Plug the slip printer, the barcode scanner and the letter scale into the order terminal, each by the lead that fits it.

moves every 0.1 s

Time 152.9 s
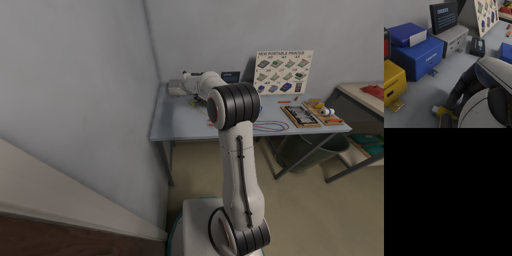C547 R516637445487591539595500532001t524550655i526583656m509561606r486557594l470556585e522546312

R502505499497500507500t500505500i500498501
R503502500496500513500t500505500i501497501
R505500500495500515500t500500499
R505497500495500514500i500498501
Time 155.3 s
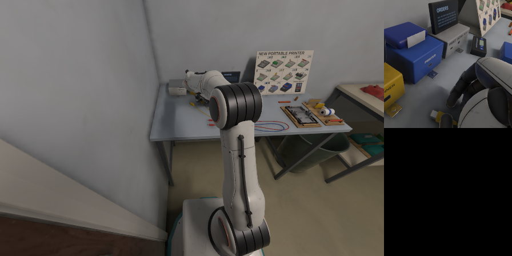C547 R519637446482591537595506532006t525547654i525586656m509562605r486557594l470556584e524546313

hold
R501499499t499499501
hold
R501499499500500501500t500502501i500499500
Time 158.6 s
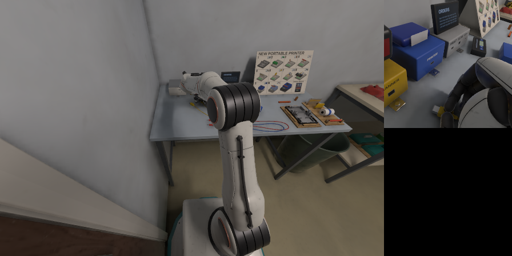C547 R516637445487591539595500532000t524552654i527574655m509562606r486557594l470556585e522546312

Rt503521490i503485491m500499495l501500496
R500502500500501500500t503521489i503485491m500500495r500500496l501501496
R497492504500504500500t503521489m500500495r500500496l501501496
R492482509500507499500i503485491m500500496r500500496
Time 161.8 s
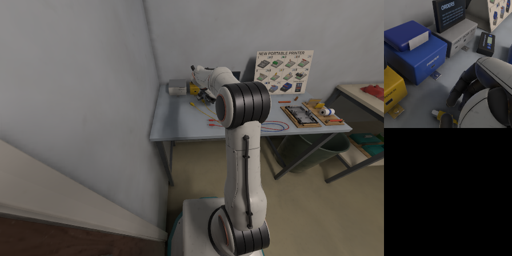C547 R520635447472590532591514538004t525549654i526586656m509562605r486557593l470556584e527545312

Ri500498501m500500501
R501501499t500504500i500497500
R501503499t500504498i500497498m500500499r500500499l500500499
R501505499t501511494i502490494m500500496r500500496l500500497
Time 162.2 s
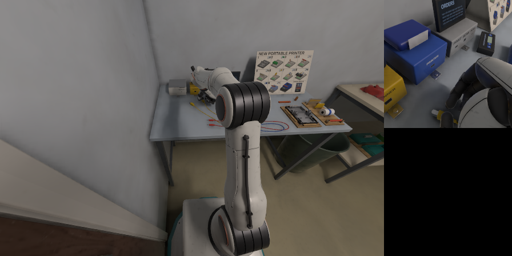C547 R520636447473590533592514538000t525553654i526582656m509562605r486557593l470556584e527545312

R500504499t500499500i500501500m499500500r500500499l500499500
R500502499t500502499i500498499m500500499r500500499l500500499
Rt500496503i499504503m500500502r500500502l500500502
Rt500501500i500499500m500500499r500501500l500501500
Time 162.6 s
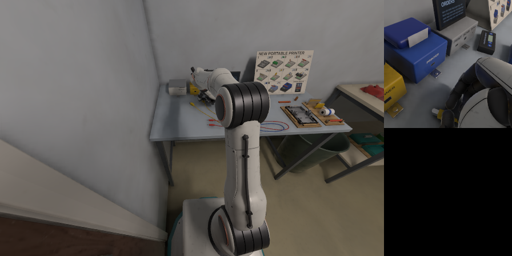C547 R520637447473590533592514538000t525554653i526581655m509562604r486557593l470555584e527546312

Rt501506498i501495498m500500496r500501497l501501497
Rt500500501i500502501m500500501r500500501l501500500
R501500499t499497502
R501501499i499504502
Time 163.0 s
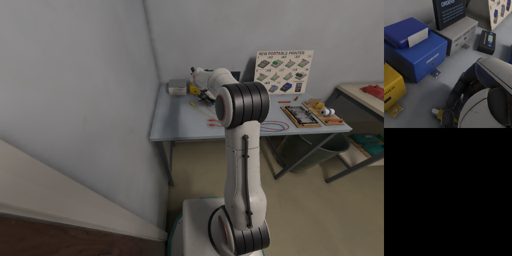C547 R520637447473590533592514538000t525556653i526581656m509562604r486557593l470555584e527546312

Rl500500501
Rt499497501
Rt499497502
R500501499
Rt499497502
R498501498t499497502
R496500497
R495500497
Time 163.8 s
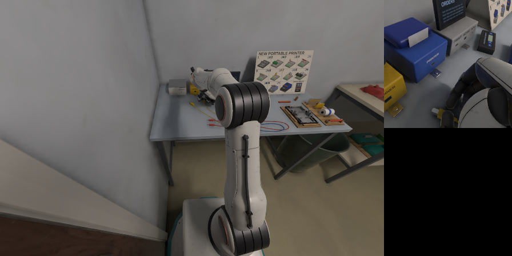C547 R519637447473590533592514538000t525554654i526582656m509562605r486557594l470555585e527546312

R495501497t499497502
R496501497500500499500t499497502
R497501497501500497500
R496501497502500496500
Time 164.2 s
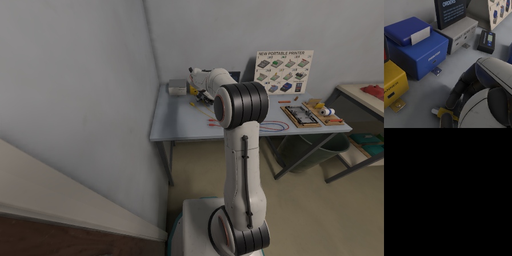C547 R518637446474591533592513538000t524551656i526582656m509562605r486557594l470555585e526545311

R494500497502500495500t500501500
R494499497503500493500t501502499i500501500
R494499497503500493500t501506497i500498499m500500499r500500498l500500498
R494500497502500495500t501506497i500497499m500500495r500500496l501500496
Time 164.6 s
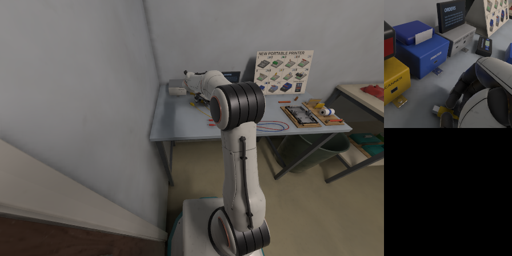C547 R515637445483591537592502538000t524553655i526582656m509562605r486557593l470555584e523545311

R496500498501500499500t501505497i501496498r500500496
R499500499498500505500t501504498i501497498m500500495r500500496l501501496
R502499500496500511500t500503499i500496499m500500496r500500496l501501496
R503498500494500515500t499495503i499502503m500500503r500500503l500500503
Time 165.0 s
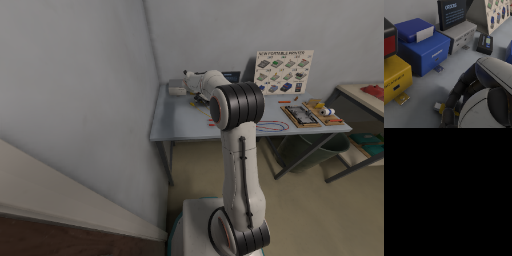C547 R514637445478591535592508538000t525558652i527577654m509562598r486557588l470556579e524545311

R504497500493500516500i499503503m500502505r500501505l500499503
R503498500496499510500i499504503m500502505
Ri499504502m500500503r500500503l500500503
R500500499500500501500i499504503
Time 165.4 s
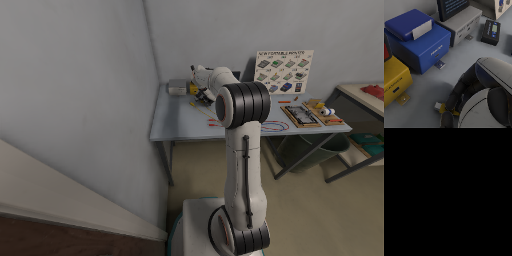C547 R514636445464589529590524538000t524553655i526579656m509563604r486557593l470555583e527545311

Rm500499502
Rt500504500i500499502
Rt500506500i500496501
R502502500i500495500
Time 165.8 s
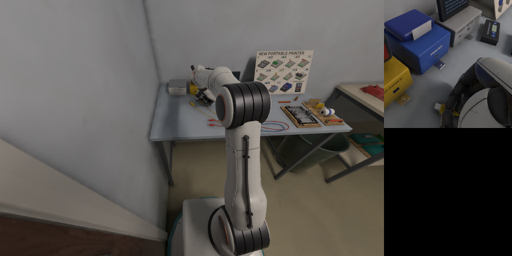C547 R514636445464589529590524537000t524555655i526578657m509562605r486557594l470556585e527545312

R502502500501500498500t500502499i500498499r500500499
R502502499502500494500t501504497i501496498m500499495r500500496l501500496
R501502498504500489500t501506497i501495498
R500502498506500485500t502514493i502488494m500500495r500500496l501501496
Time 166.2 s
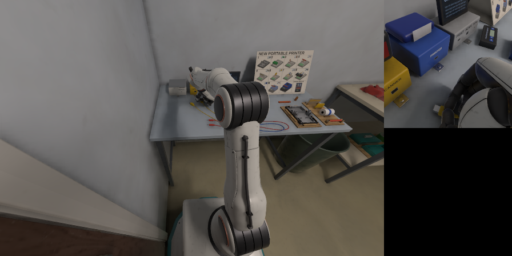C547 R515637445472591532591515538000t525558654i527574656m509561601r486557591l470556582e525545311

R499501498507500484500t503521488i504482488m500500495r500500496l500501496
R498501499506500486500t503521488i504481488r500500496
R499501499504500491500m500500496r499501496l500501497
Rm500500496r499501496l501501497
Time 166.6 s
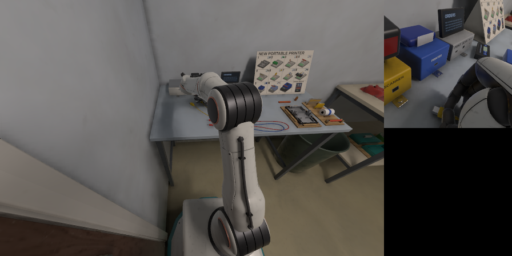C547 R516637445489591540592494539000t524559654i527574655m510561596r486557586l470557577e522545311

Rm500500496r500501496l500501497
Rm500501496r500501496l500501497
Ri503482489r500501498
R502501500500500499500t502512492i502490493m500500502r500500502l501499501
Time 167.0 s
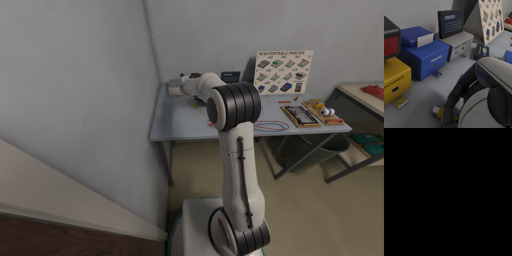C547 R516637445490591540592493538000t524559654i527574655m510562591r486558581l469559573e522546311

R503500501t501498497i500503498m499500509r499501506l501498505
R505500501499500502500t499488501i498513501m499500513r500499507l501498509
R506500501498500505500t499487502i498513503l500498508
R507500501497500510500m500499504r500500503l500499505
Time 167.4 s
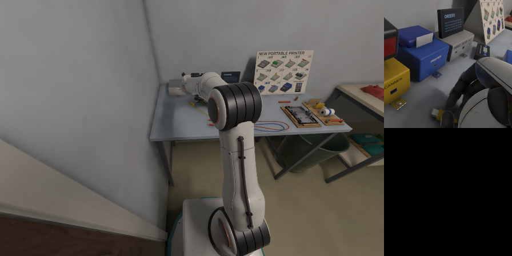C547 R517637446488591539592496538001t524551653i526585656m509562603r486557589l470556582e523546311

R506501501495500512500t499494502i499503501m500500502r500500503
R504500500496500509500t500495502r500500503l501500501
Rt500497502r500500503
R500500499
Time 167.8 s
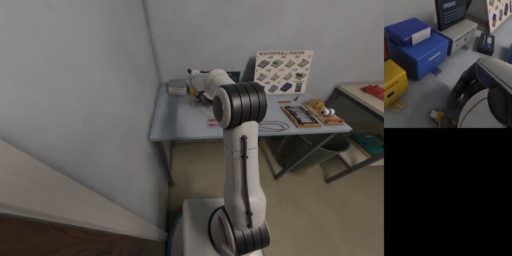C547 R518637446477591534592509538008t525546654i525588657m509562605r486557592l470555584e525546312

Rt499499502
R501500500500500501500t499502501i500499500r500500501
R501501500498500506500t499502500i500499499
R502502499496500511500t500507497i501494496m500500497r500500497l500501498
